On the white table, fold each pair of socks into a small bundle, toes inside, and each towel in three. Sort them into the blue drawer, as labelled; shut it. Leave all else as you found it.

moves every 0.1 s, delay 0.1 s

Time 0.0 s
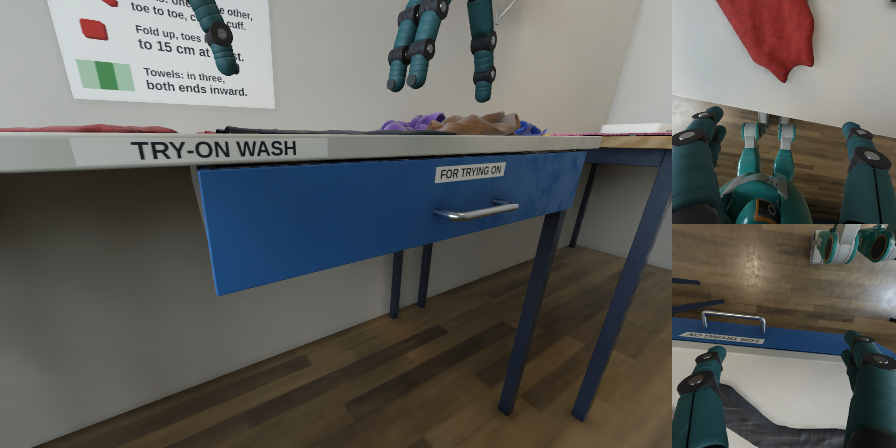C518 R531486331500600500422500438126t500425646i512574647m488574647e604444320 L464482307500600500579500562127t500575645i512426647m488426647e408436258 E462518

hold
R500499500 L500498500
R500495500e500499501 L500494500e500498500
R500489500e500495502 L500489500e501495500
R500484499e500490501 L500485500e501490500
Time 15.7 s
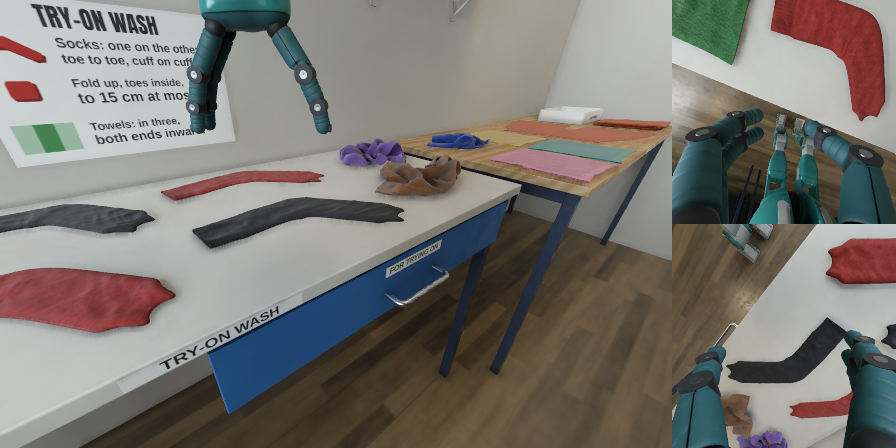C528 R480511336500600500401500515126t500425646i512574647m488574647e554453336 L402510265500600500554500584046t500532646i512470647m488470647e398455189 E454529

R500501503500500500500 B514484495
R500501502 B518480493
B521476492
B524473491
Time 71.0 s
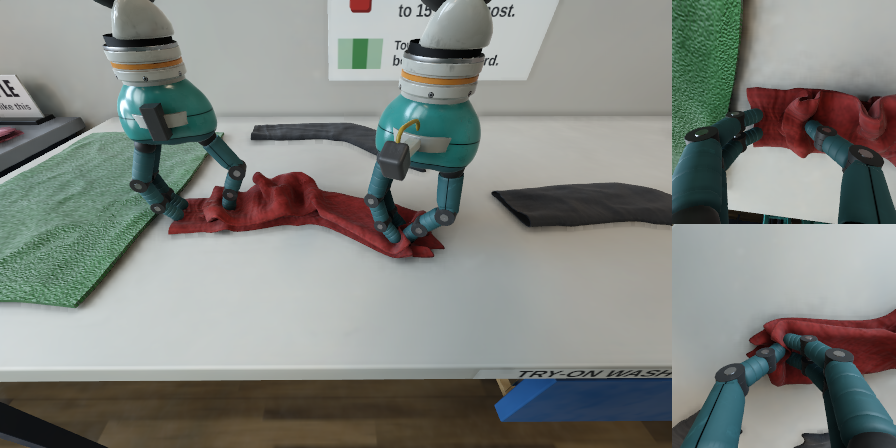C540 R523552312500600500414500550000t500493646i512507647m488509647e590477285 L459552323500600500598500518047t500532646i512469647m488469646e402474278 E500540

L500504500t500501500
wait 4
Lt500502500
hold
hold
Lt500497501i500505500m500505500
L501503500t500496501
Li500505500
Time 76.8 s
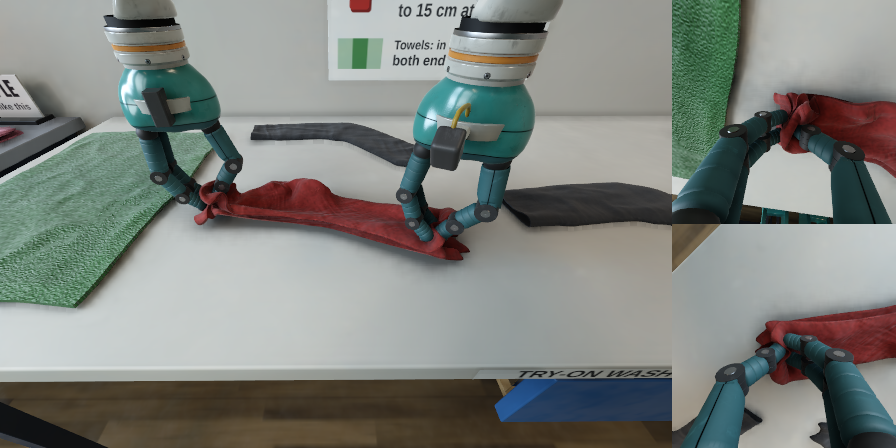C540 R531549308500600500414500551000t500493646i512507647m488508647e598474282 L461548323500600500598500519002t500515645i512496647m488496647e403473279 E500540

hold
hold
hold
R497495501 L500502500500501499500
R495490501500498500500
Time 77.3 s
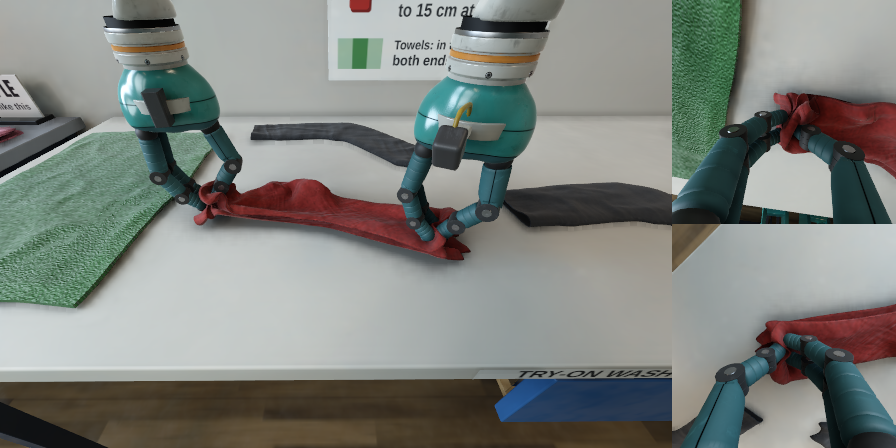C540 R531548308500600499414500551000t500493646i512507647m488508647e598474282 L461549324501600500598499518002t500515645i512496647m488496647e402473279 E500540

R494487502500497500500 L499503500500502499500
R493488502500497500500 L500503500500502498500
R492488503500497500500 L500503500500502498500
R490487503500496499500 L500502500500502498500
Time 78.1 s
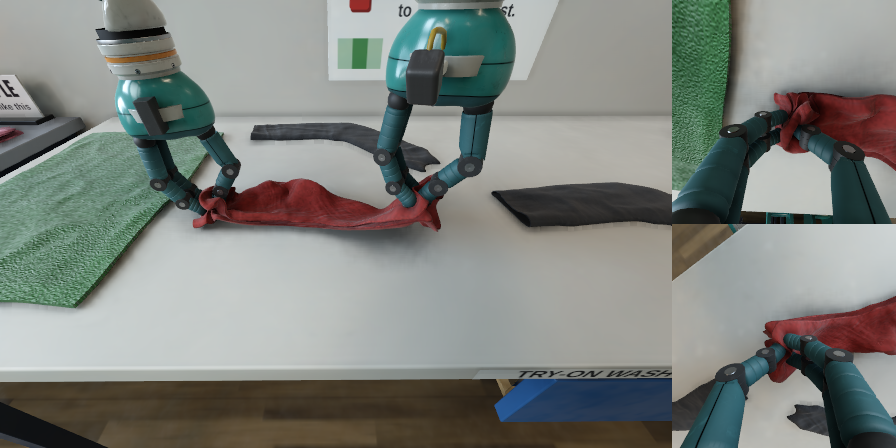C540 R523537311504600499409504541000t500493646i512507647m488508647e587468287 L461550324507600501599493512002t500515645i512496647m488496647e399474276 E500540

R478492508497493494500 L499501500501503495500
R477497508498492493500 L499501500500503494500
R475501509498492493500 L499501500500504493500
R475503509498492492500e456497505 L499501500500504493500
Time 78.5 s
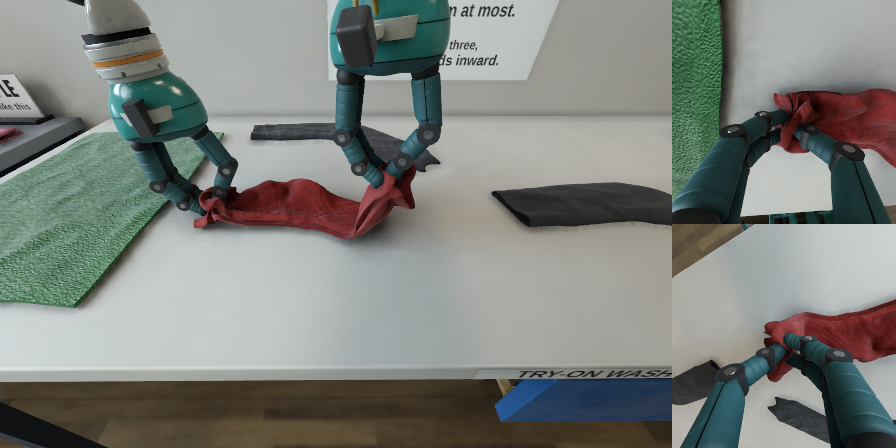C540 R513534315514599496406515530000t500493646i512507647m488508647e571467291 L461550324516599501598484507002t500515645i512496647m488496647e396476274 E500540

R476505508498493493500 L499500500500503493500
R478506507499494494500 L499500500501502494500
R481511506499495494500 L499501500501502494500
R483513506499496495500 L500500500500502495500
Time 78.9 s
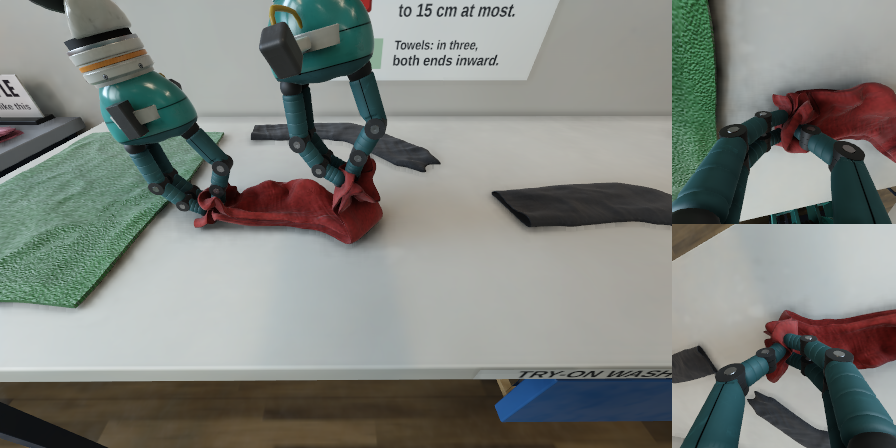C540 R503536318525597495405525520000t500493646i512507647m488508647e554468291 L461551324525597501597475503002t500515645i512496647m488496646e393477271 E500540

R485514505499496496500 L500500500500502495500
R488514504500497496500 L500500500500502496500
R491514503500498497500 L499501500500501497500
R492513502500498498500 L500500500500500498500
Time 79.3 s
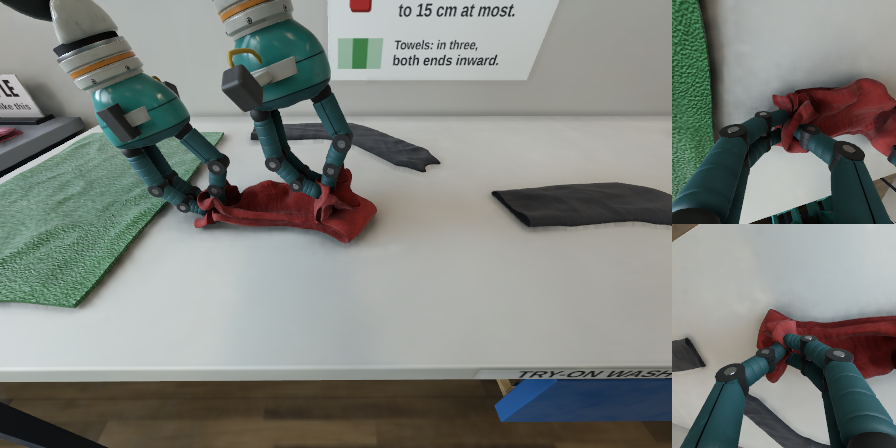C540 R497543320532595495406532514000t500493646i512507647m488508647e542472288 L461550324532595500595468500002t500515645i512496647m488496646e392478270 E500540

R493513502500499498500 L500500499500500498500
R494511501500499498500 L500500500500500498500
R497507500
L500500500
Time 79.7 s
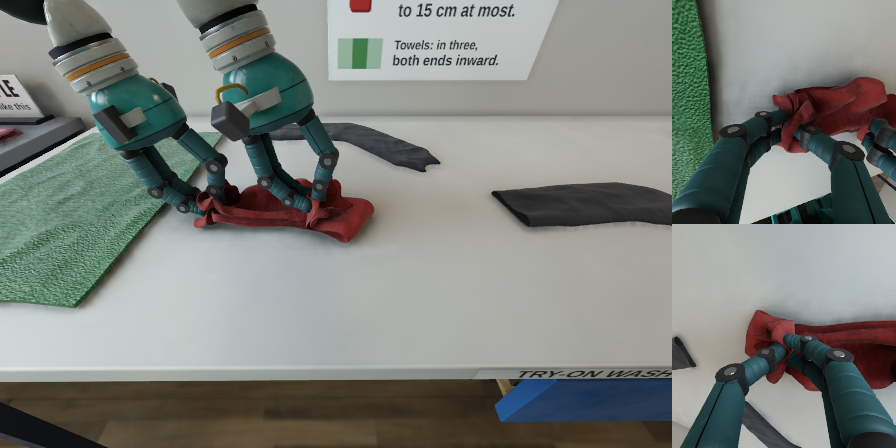C540 R495547321534594495407535513000t500494646i512507647m488508647e537475287 L461550324534594500594466500002t500515645i512496647m488496646e391479269 E500540

hold
hold
hold
hold
R499502501
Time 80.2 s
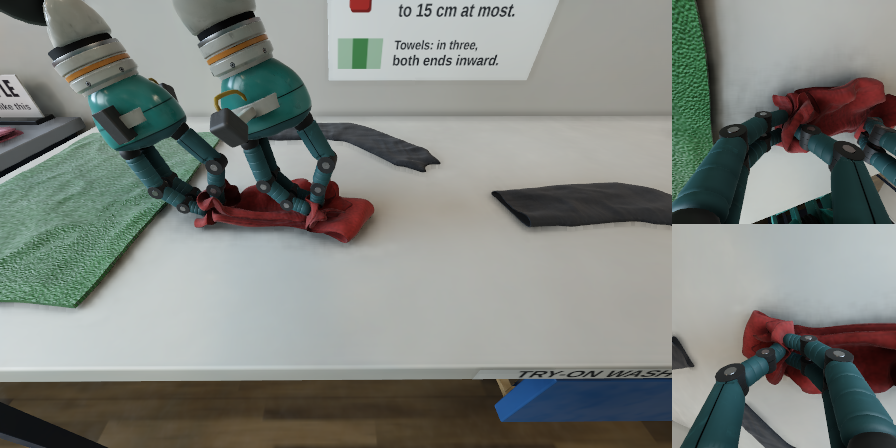C540 R495547321534594496407535513000t500494646i512507647m488508647e537475287 L461550323534594500594466500002t500515645i512496647m488496646e391479269 E500540

R499504501
R498506500
R499505500
R499503500
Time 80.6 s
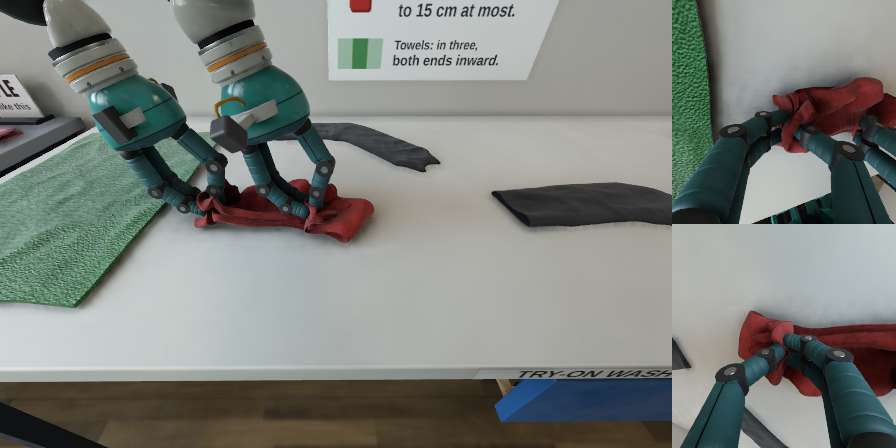C540 R494549321534594496407535513000t500494646i512507647m488508647e536476286 L461550323534594500594466500002t500515645i512496647m488496646e391479269 E500540

hold
R500501500
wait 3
R499500500t500523487i500483492m500483492
Rt500509493i500495496m500495496
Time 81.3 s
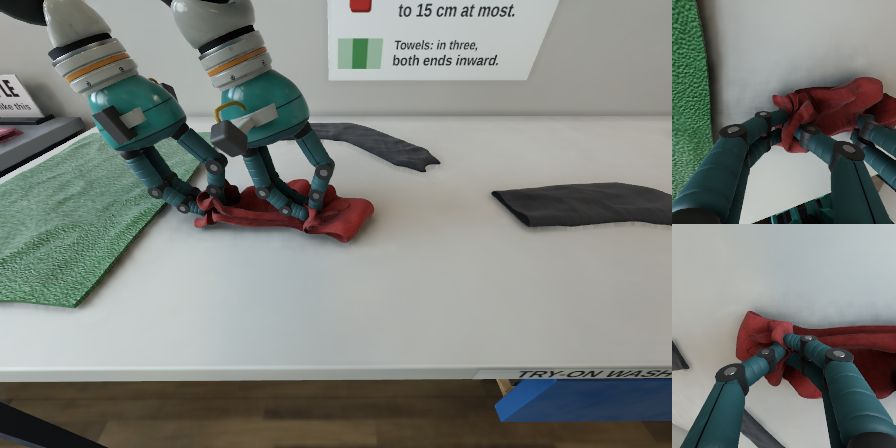C540 R494549321534594496407534513000t500493646i512507647m488508647e535476286 L461550323534594500594466500002t500515645i512496647m488496646e391479269 E500540

R498500500t500492498i500508499m500507499
R498500500t500486499i500513500m500512500
R498500500t500484500i500514501m500513501
R498500500t500489501i500509501m500509501
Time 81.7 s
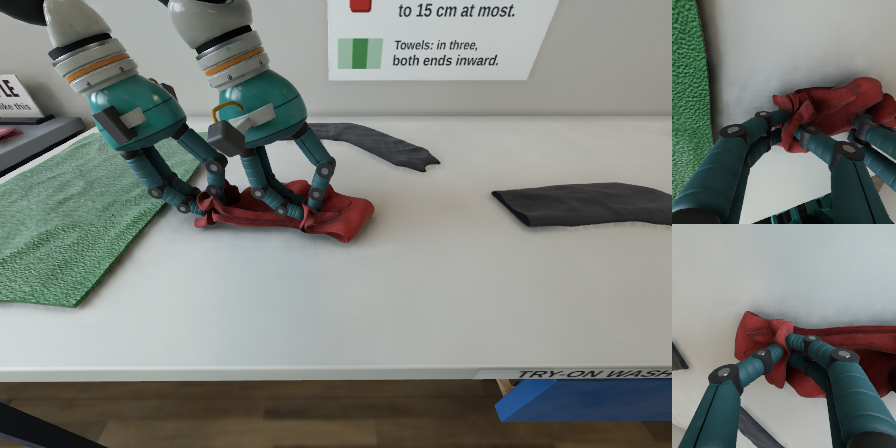C540 R494549321534594496407535513013t500485645i512515646m488515646e535476285 L461550323534594500594466500002t500515645i512496647m488496646e391479269 E500540

R498500500t500496500i500503500m500503500
R498500500
Rt500501500
hold
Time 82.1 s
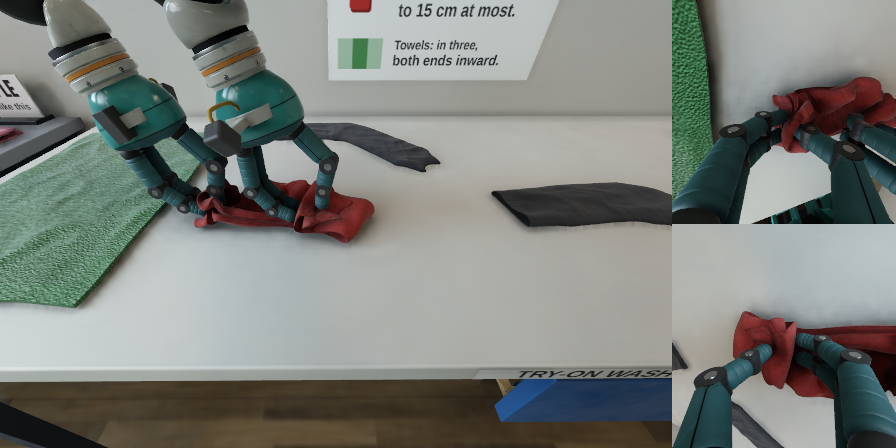C540 R493549321534594496407535513025t500478645i512520646m488520646e534476285 L461550323534594500594466500002t500515645i512496647m488496646e391479269 E500540

hold
hold
R498492500
R497484500
R498479500500500501500
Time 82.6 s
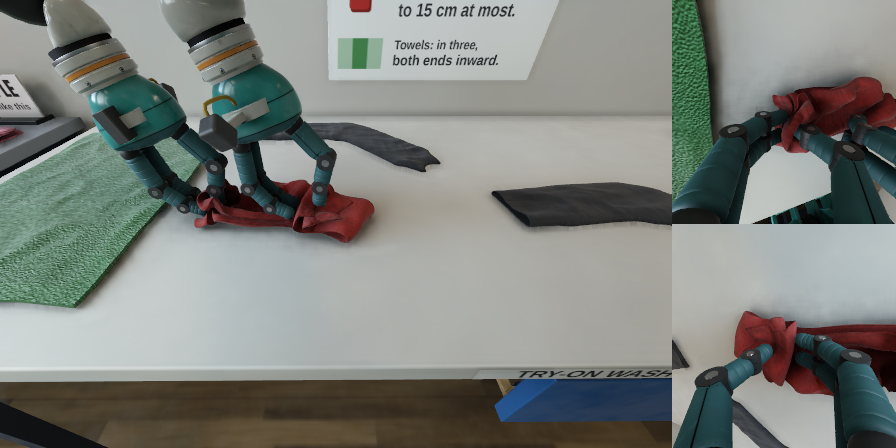C540 R492545321534594496407534513024t500479645i512520646m488520646e534475285 L461550323534594500594466500002t500515645i512496647m488496646e391479269 E500540

R501478500500500503500
R507476500501500506500e525481509
R513474501501500508500e537480511
R520473501501500510500e547483511
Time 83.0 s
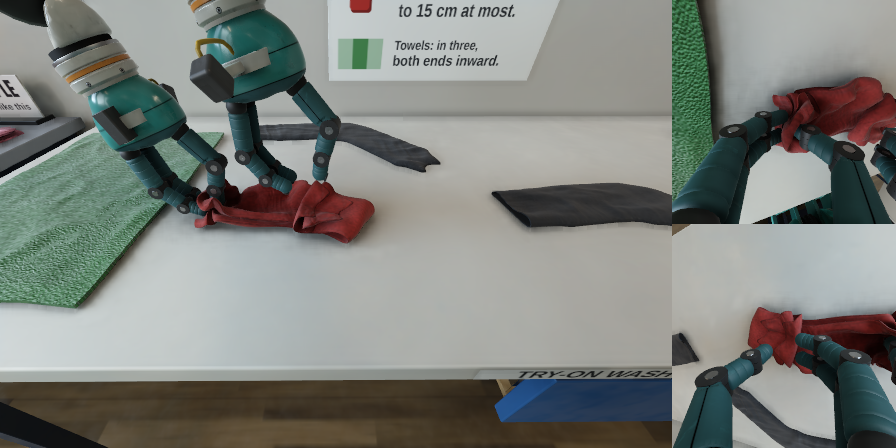C540 R494536321527596497405527513024t500479645i512520646m488520646e544467289 L461550324534594500594466500002t500515645i512496647m488496646e391479269 E500540

R525478499501500511500e552488508
R528480500501500509500
R529484500500500506500
R530488499500500504500
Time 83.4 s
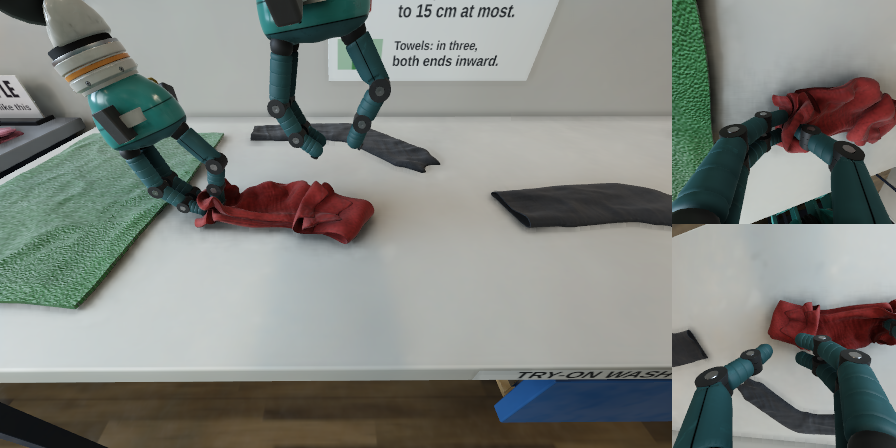C540 R506527321513599499402514513024t500479645i512520646m488520646e565463291 L461551323534594500594466500002t500515645i512497647m488496646e391479269 E500540

R532488498500500504500
R534489498500500505500
R534491498500500504500
R533494498500500504500
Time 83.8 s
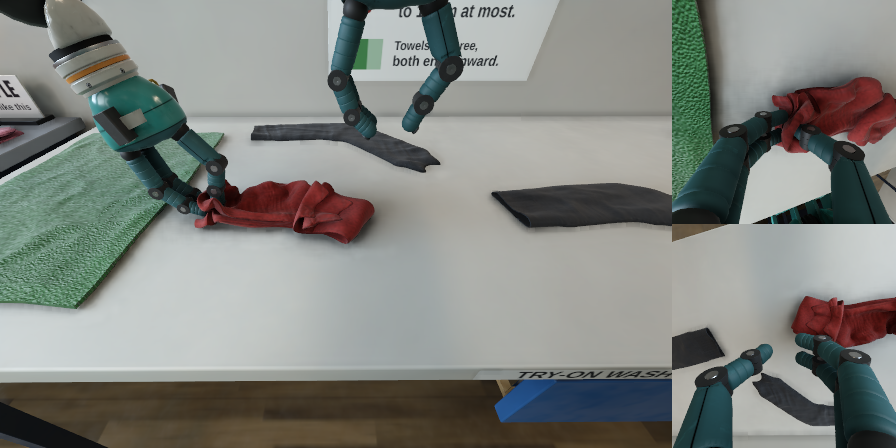C540 R520523320507600499401507513024t500479645i512520646m488520646e582461288 L461551323534594500594466500002t500515645i512497647m488496646e391479269 E500540

R531495498500500504500e534495489
R529496498500501503500
R527497498500500502500
R525499498500500502500
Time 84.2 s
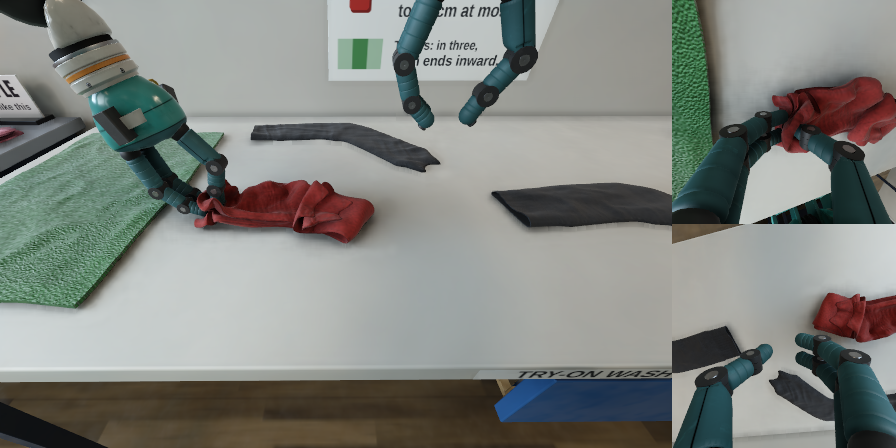C540 R533521319502600500401502513024t500479645i512520646m488520646e596460284 L461551323534594500594466500002t500515645i512497647m488496646e391479269 E500540

R523499498501500502500
R514500499
R505500500500500501500
hold
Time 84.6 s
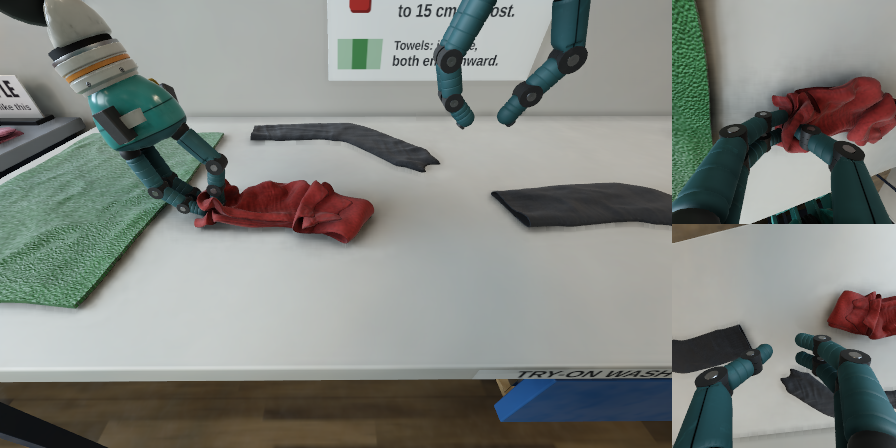C540 R539520319499600500401499513024t500479645i512520646m488520646e603460280 L461551323534594500594466500002t500515645i512497647m488496646e391479269 E500540

hold
R503500500 L502494500500500501500
R506500501 L503488500500500502500
R508500501 L504486501500500503500
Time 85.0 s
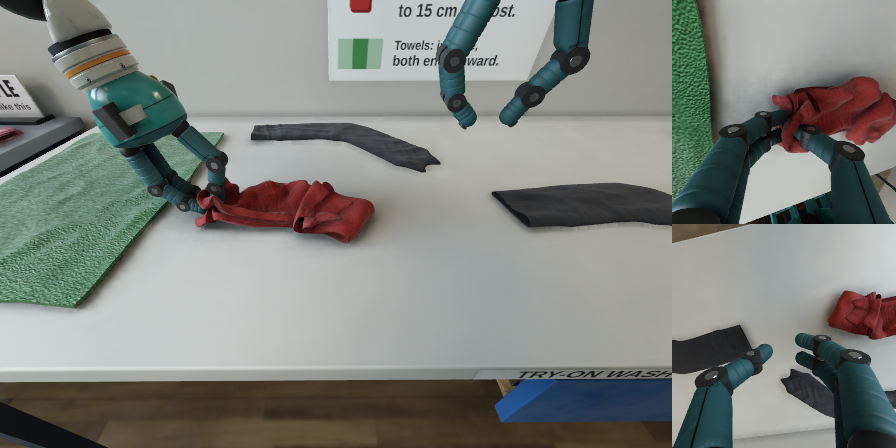C540 R540520319499600500401499513024t500479645i512520646m488520646e603460280 L461548324533594500594467500002t500515645i512496647m488496646e391477270 E500540

R508500502 L505487500499500503500
R508499502 L507486500500500503500
R508499501500500499500 L507486500500500503500
R508500501 L508485500500500504500
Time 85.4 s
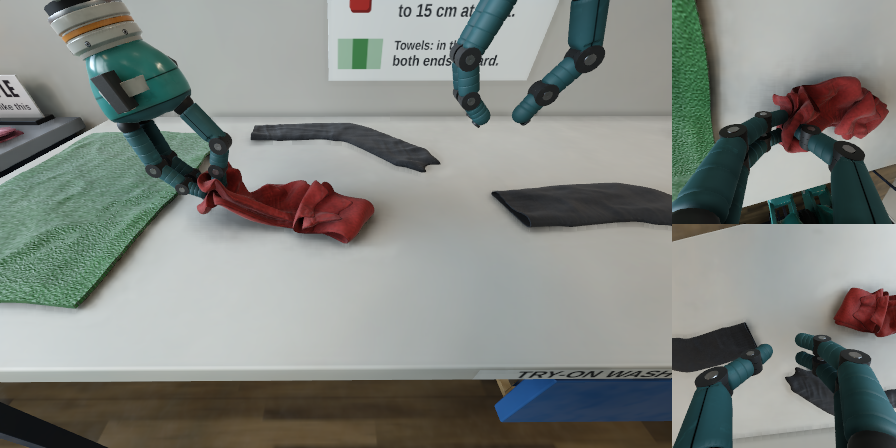C540 R544520320500600500401500514024t500479645i512520646m488520646e605459278 L464542324528596500596472501002t500515645i512496647m488496646e393474272 E500540

R509500502 L510486500499500504500
R509500502 L512486501500500505500
R509500502499501500500 L514485500500500506500
R509500502499502500500 L517485499500501508500
